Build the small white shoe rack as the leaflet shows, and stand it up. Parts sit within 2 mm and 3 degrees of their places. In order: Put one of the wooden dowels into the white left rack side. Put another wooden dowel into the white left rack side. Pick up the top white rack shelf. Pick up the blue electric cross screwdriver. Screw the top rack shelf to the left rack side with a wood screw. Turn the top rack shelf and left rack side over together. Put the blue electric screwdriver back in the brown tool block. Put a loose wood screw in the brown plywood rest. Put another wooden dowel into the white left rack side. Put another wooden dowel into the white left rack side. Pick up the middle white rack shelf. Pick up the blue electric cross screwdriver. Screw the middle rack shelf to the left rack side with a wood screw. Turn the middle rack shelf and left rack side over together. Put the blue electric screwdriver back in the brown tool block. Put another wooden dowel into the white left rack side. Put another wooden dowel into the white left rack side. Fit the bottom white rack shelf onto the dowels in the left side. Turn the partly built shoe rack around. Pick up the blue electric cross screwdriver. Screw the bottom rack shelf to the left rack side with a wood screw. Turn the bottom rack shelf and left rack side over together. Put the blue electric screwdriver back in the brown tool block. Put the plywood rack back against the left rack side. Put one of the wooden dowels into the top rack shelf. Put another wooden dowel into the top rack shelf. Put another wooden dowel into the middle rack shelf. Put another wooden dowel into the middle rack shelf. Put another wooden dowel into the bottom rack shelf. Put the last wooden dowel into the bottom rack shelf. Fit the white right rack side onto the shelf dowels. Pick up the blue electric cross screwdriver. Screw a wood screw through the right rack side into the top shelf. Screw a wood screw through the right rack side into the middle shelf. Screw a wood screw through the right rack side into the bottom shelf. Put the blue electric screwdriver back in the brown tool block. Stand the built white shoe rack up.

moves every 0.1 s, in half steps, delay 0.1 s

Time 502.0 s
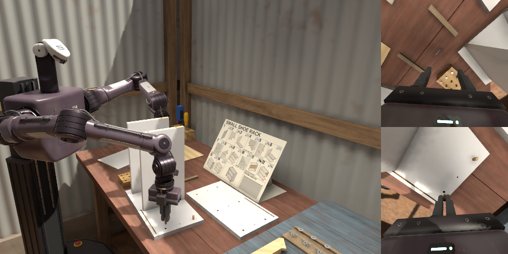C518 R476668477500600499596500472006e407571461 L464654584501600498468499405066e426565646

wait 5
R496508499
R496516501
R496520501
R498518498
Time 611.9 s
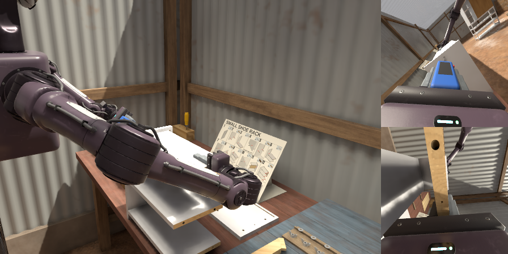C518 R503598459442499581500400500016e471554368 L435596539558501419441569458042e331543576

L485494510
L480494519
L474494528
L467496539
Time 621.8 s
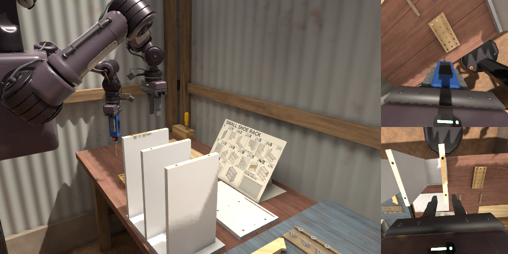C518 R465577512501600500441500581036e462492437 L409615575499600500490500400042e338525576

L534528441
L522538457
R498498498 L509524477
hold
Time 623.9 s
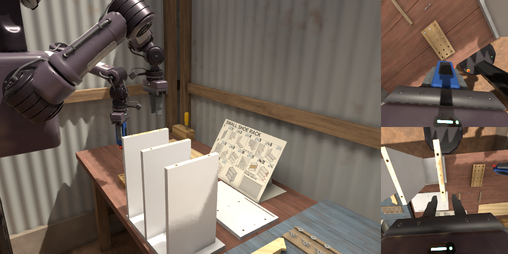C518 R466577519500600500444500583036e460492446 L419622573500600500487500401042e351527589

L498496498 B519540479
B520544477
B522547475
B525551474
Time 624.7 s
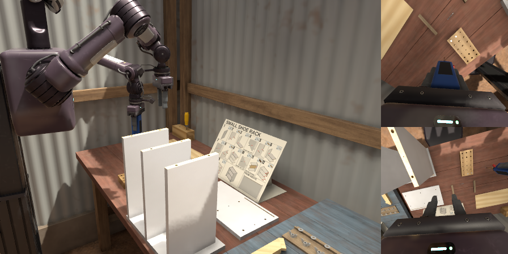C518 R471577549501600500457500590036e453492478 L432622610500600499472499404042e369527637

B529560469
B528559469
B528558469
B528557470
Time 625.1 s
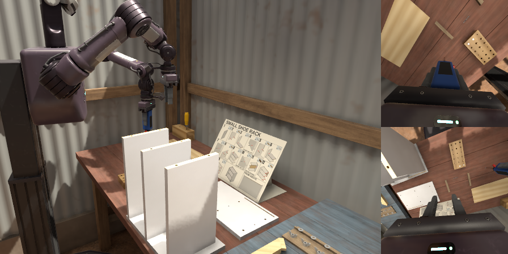C518 R475577565501600500465500594036e452492493 L442622629500600499464499407042e379527658

B527556471
B525553473
B523550475
B522546476
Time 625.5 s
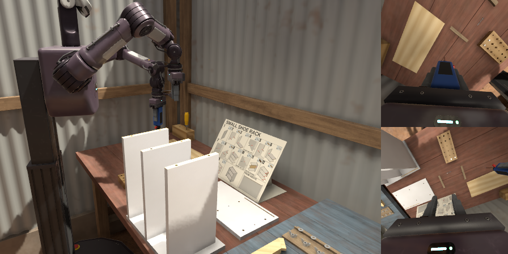C518 R483577584500600500474500597036e452492516 L455622650500600499455499411042e398527688

B520542478
B518538481
B515533483
B513528486
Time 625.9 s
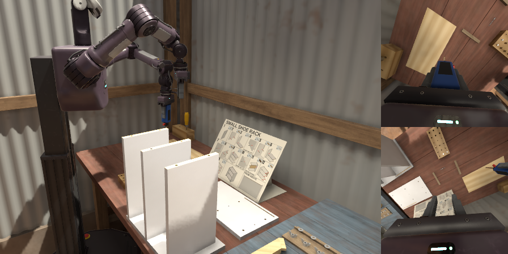C518 R488577595501600500480500598036e454492529 L465622663500600499449499414042e410526704

B510522489
B507516492
B504510494
hold
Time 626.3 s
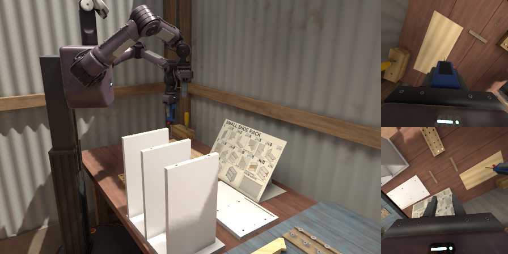C518 R491577601500600500483500599036e454492534 L470622670499600499447499415042e414526710

hold
hold
hold
hold
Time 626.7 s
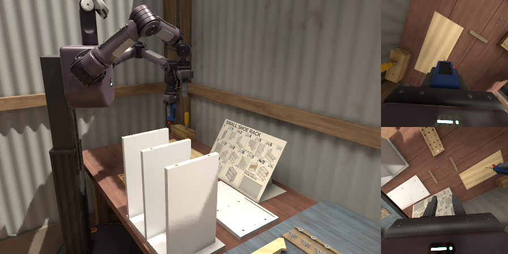C518 R491577601501600500484500599036e454492535 L470621669500600500446500416042e415526711

L500466518500508500500
L503436540500516500500
L512444573500522498500
L516470605500524498500
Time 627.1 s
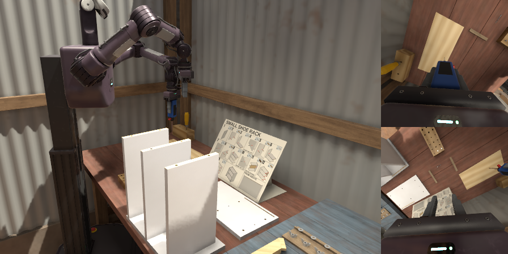C518 R491577601500600500484500599036e454492535 L471615674500600500441499419042e412525713

L521488620500524500500
L523496624502526500500e496496501
L523498620502526500500e504494497
L519494610502524500500e513496494
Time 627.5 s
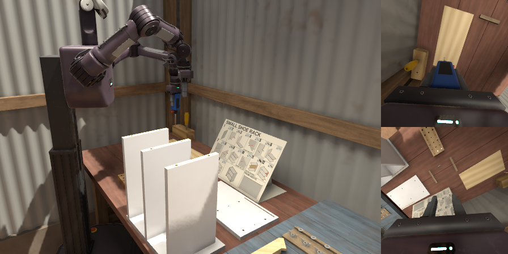C518 R491577601501600500484500599036e454492535 L476612700500600499427499431042e406525715

L513498595502518500500e515500494
L507500582502512498500e523498491
L502506576e523502491
R497498496 L502506574
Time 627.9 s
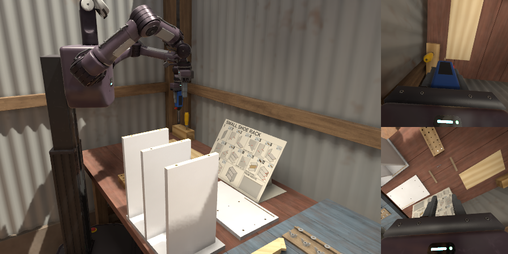C518 R491577601501600500484500599036e454492535 L479613722500600499418499442042e407524714

L498510573
L500510571
L498512561
L496514547
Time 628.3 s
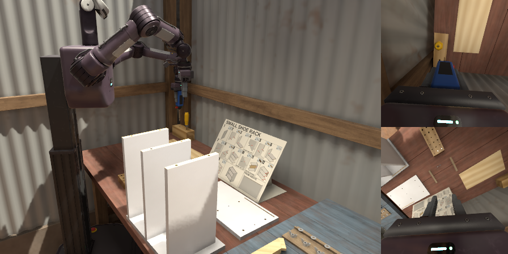C518 R491577601501600500484500599036e454492535 L480616739500600499418500443042e412526713

L498518529
L498524514
L497524505
L496520499
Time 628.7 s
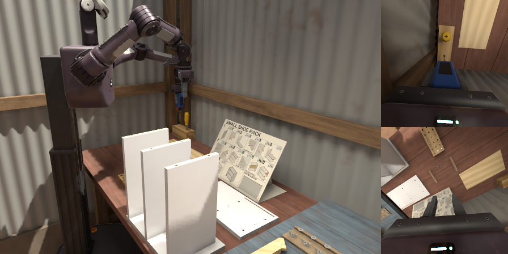C518 R491577601501600500484500599036e454492535 L480621747501600499418500443042e416530711

L495510497
L495502497
hold
hold
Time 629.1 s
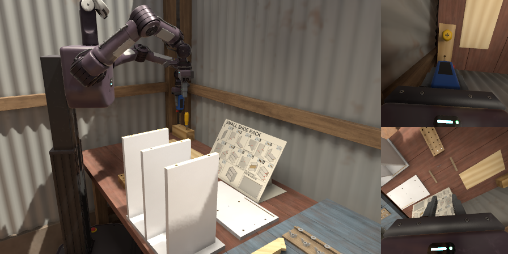C518 R491577601501600500484500599036e454492535 L480625747501600499418500443042e417531711

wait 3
L495494495
hold
hold
L495494497
hold
L495496497
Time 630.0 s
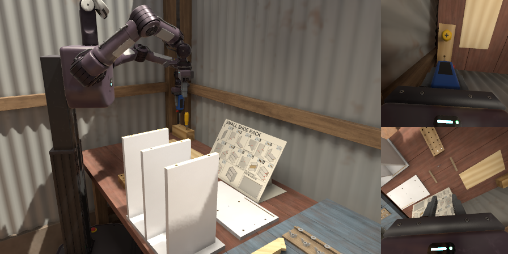C518 R491577601501600500484500599036e454492535 L480624747501600499418500443042e416531711

L497508496
L497518494500502502500
L497520494
L497516496
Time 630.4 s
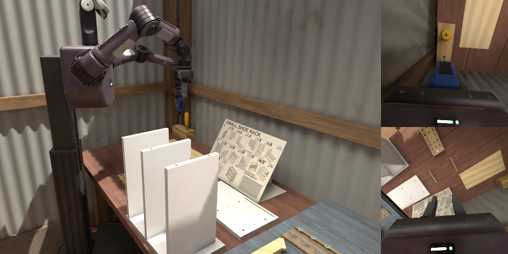C518 R491577601501600500484500599036e454492535 L480628747500600499418499443042e418533710

L495518497
L495520497
L495528497
L495534497
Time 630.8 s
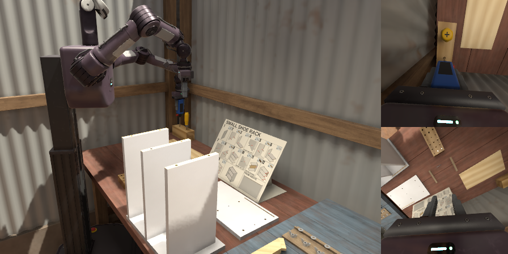C518 R491577601501600500484500599036e454492535 L480634747500600500418500443042e419536710

L497534496
L495534495
L495530495
L495522497
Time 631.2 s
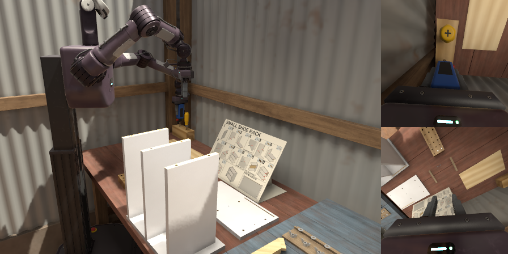C518 R491577601500600500484500599036e454492535 L480642747500600500418500443042e421540709

L495510497
hold
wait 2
L495496497500500500524
hold
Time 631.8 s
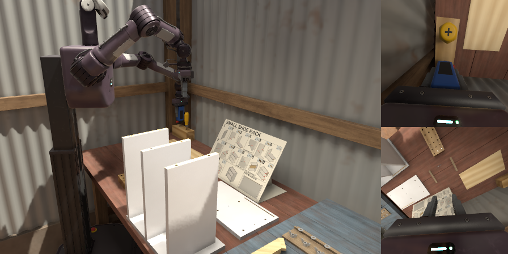C518 R491577601501600500484500599036e454492535 L480645747500600500418500443042e422542708

hold
hold
hold
hold
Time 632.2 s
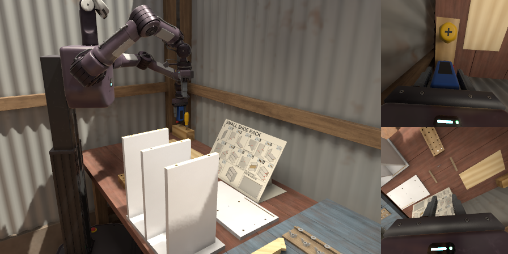C518 R491577601501600500484500599036e454492535 L480644747500600499418500443066e422542708

L495480497
L495450497
L495426497
L495418497
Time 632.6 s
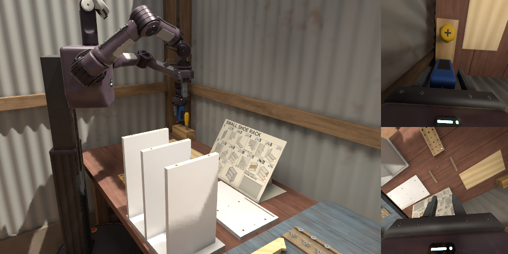C518 R491577601500600500484500599036e454492535 L480640747500600499417499444066e421539709

L497418494
L499420492
L502424473
L508428442
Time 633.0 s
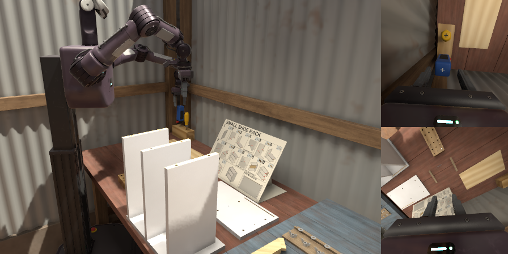C518 R491577601501600500484500599036e454492535 L480622746500600500418500443066e417530711

L511428418
L509424408
L509422406
L509422406e504462487
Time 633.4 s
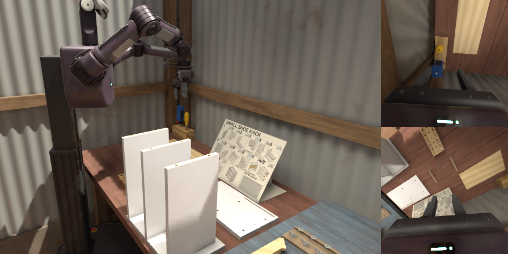C518 R491577601500600500484500599036e454492535 L483607731500600500418500443066e412523712

L506440428e510464484
L501472465e511480488
hold
hold
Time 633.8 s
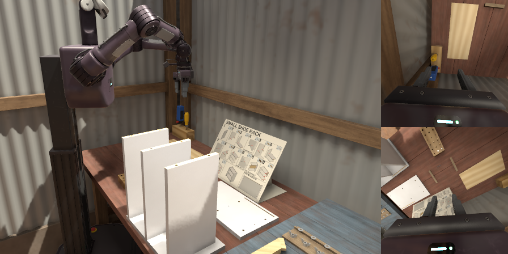C518 R491577601501600500484500599036e454492535 L484595717500600500418500443066e411516710

hold
hold
B500499501
B501494508
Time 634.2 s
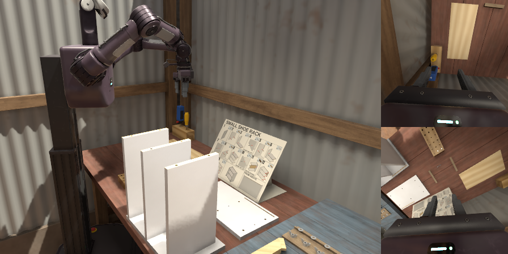C518 R491577601501600500484500599036e454492535 L484595717500600499418499443066e411516710

B503486522
B506476538
B508467551
L499496492 B510460560
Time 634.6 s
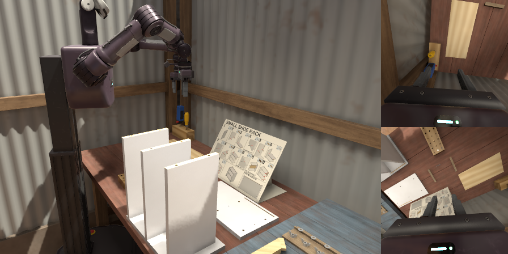C518 R492577604501600500477500597036e460492535 L478595719500600499421499438066e406516707

B512456567
B513454570
B512456569
B511459563
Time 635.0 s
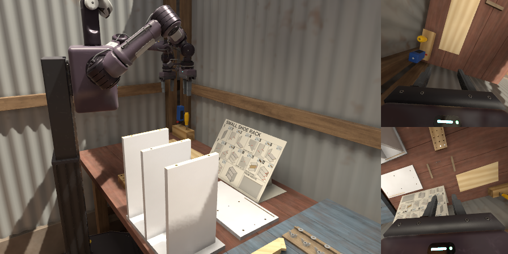C518 R495577610501600500456500590036e481492537 L456594719500600500437500422066e386516691

B509465555
B507473543
B504482529
B502491514
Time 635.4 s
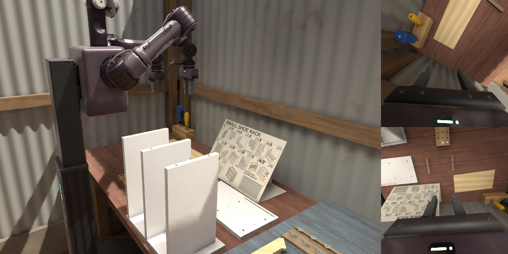C518 R496577615500600500444500583036e490492541 L442595718500600499449499414066e378516681

hold
hold
hold
hold
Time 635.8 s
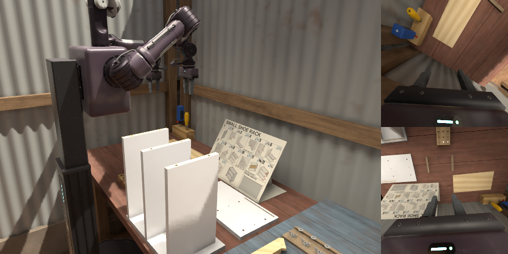C518 R496577617501600500442500581036e492492541 L439595718500600499451499413066e376516679

hold
hold
R499506496e499510508 L499506496e508508501
R498522498e497526508 L498522498e508524501
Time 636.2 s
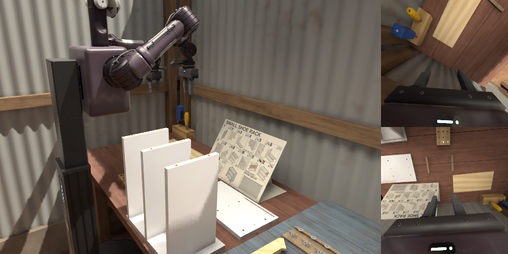C518 R496577616500600500442500581036e492492541 L439595717500600499451499413066e376516679

R498538498e497540508 L496536499e508538501
R498546498e501548508 L498546498e508544501
R499548496e503548508 L499548496e508544501
R499544494e501544506 L499542494e508542501
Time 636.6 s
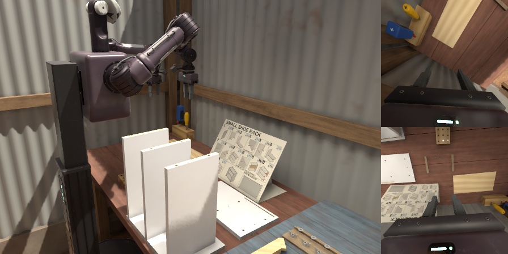C518 R496585617501600500442500581036e493499541 L439603718500600499451499413066e376523680

R499534496e497540505 L499532496e508538499
R499518496e493530505 L499518496e510530499
hold
hold
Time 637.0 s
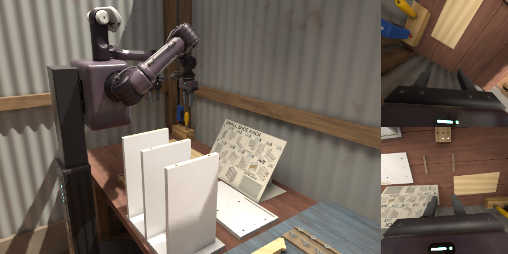C518 R496592617501600500442500581036e492508541 L439611718500600499451499413066e376532679

hold
hold
hold
R498512500502514500504 L497474496500490500474e511482494
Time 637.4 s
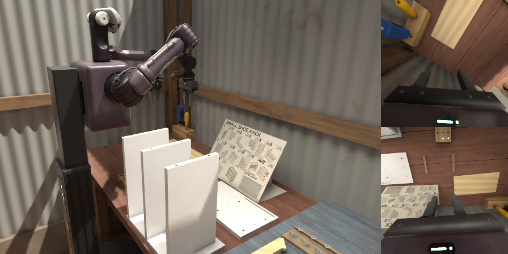C518 R496592616501600500442500581036e492508541 L439610718500600499451499413066e376532679

R497524505504530499500 L497448494498478498500e510462486
R497534505504542501500 L502438486497476496500e508456483
R497540506504550501500 L505442477498476498500e506460483
R497544508502554502500 L507458465498476498500e502470488
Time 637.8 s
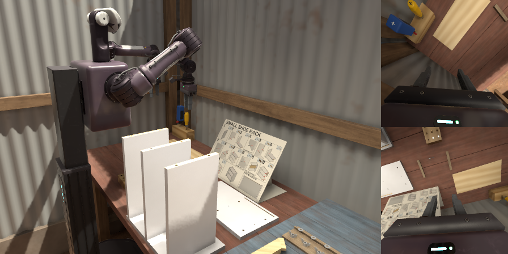C518 R496598618500600502464498593040e495511542 L439600716502600498464499407062e376525677

R495546509503556504500 L510478454498476498500e497482492
R493548509503558504500 L510504452498476498500
R495546511505558503500 L510526454498476498500
R495546511505558503500 L506546467496476499500
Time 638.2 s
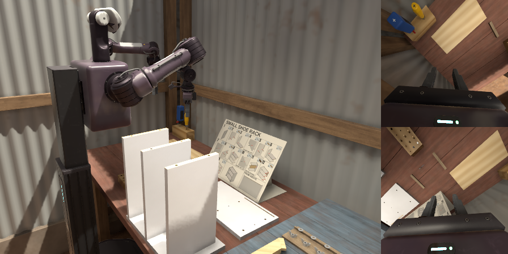C518 R495610621499600504512496599040e500522545 L442599706504600497485497401040e373523676

R497546508503558504500 L503554479496476499500
R495546509503558506500 L500558488496478499500
R495546509503558506500 L499558494498478498500
R495546509503558506500 L499558494498476498500
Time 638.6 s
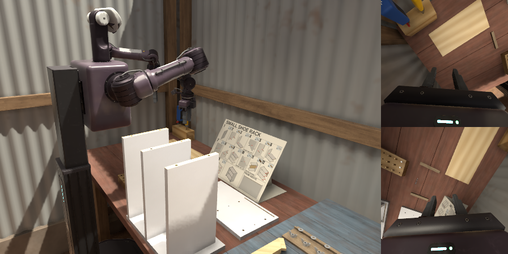C518 R494619624498600506549495587040e503529547 L442610704505600495500495400040e371527678

R495546509501556506500 L499558494496476499500
R495546509501556506500e502538516 L499558496496476499500
R495546511503558506500e502538514 L498558498498476498500e503536510
R495546511503558506500 L497558496498478498500e503540510
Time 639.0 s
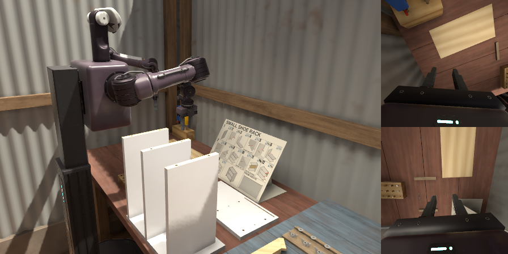C518 R493631627497600509584498553040e505540550 L442625703507600493521492403040e371536680

R495546509501558506500 L499558496496476499500e505542509
R495544509501558508500 L500556498496476499500e505538507
R495546509501558508500 L498558498496476499500e507540507
R495546509501556508500 L497558496496476499500
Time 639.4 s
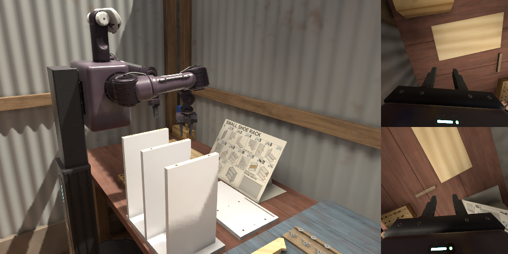C518 R492642629496599511599503512040e505550551 L442639703509599491538488408040e371545682

R495546509501556508500 L499558496496476499500
R495546509501558508500 L499558496498478498500
R497544510501558508500 L499558496496478499500
R497546508499556510500 L498556498496476501500
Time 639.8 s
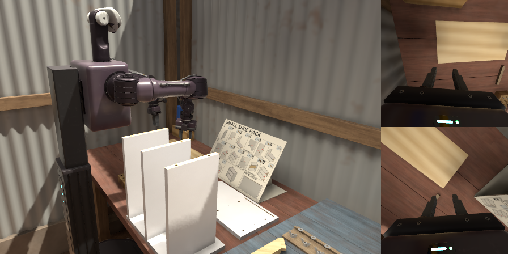C518 R492652632495599513594509468040e504560553 L442652703511599489554485417040e373550683

R495546509499556510500 L498558498496476501500
R495546509501556510500 L499558496496478499500
R495544509501556510500e487538510 L499556496496478499500
R495540509499550508500 L499550496496480501500
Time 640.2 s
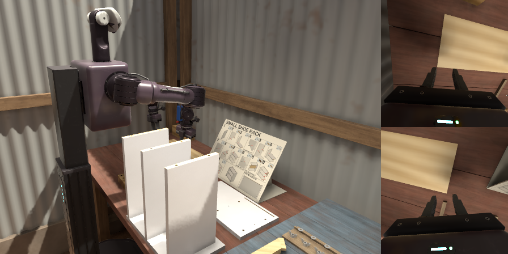C518 R491662635493599515571516432040e502570554 L442666703513598488567482428040e375557683

R495534507499544508500 L499544496496484501500
R497530505501538508500 L498538498498490500500
R499526504501532506500 L498534498
R498520502499524504500 L499528496
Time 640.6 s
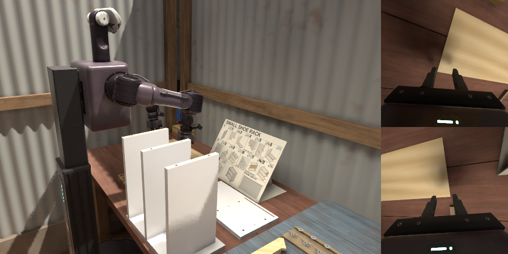C518 R490670637492598517547519414040e499576555 L442675703514598487573481434040e379561682

R496518501500516502500 L500522498
R498522500500508502500 L500512498
R500528498 L500502498
R499528496
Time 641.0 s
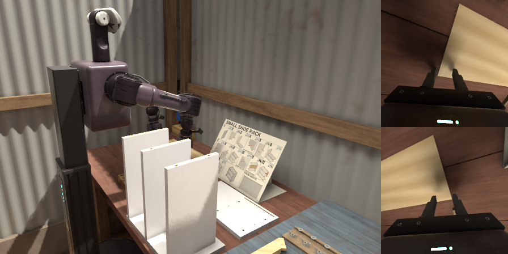C518 R490674637492598517540519410040e498579556 L442678703514598487573481434040e380563682

R499522496
R499512496
R499504496
hold
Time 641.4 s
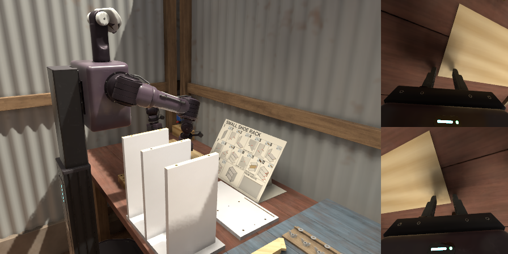C518 R490679637492598517540519410040e496581556 L442678703514598487573481434040e380563682

hold
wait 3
R498496500 L498498498
hold
hold
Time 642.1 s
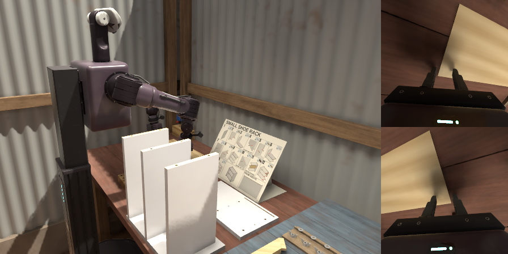C518 R490679638492598517540519410040e496581557 L442678703514598487573481434040e380563682

L500498498
hold
hold
R499502496502502498500 L499502496502500498500
R501506496 L501506496
